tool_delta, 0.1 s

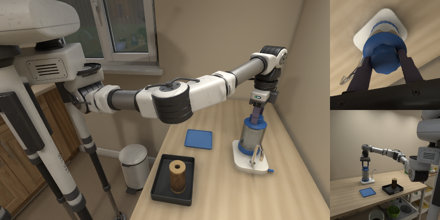R 330 361 531, 1 100 -1, 68 0 74, 46. Base. Camera 555, -3 50 86, 100 6 0

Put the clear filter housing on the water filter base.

R500500502499501558488 B500500500
